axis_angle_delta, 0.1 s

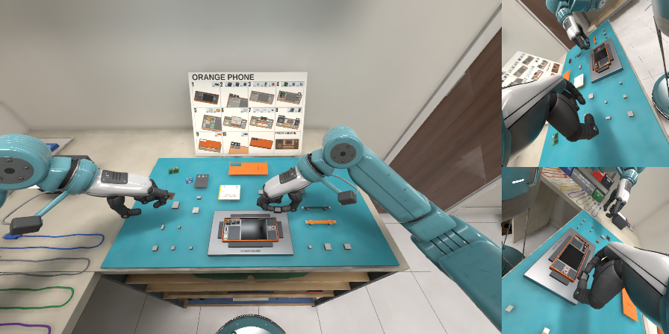R 400 -69 63, -9 -1 -100, 7 100 -2, 8, tips 18 31 106, 18 62 108, 7 44 67. L 382 246 95, 0 0 -100, -43 90 0, 14, tips 17 -27 107, 17 -67 108, 6 -43 74. Base. Head 0 46. Camera 167 0 467, 70 0 -72, 0 -100 0

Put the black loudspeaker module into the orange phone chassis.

right position: -1.4 1.4 -2.1; rotation: 0.12 0.00 0.99 4.0; gripper: 0.4; thumb: 0.0 0.1 -0.1; index: 0.0 -0.3 -0.1; middle: 0.0 0.0 0.0
left position: 0.0 0.0 0.0; gripper: 1.4; thumb: 0.0 0.0 0.0; index: 0.0 0.0 0.0; middle: 0.0 0.0 0.0
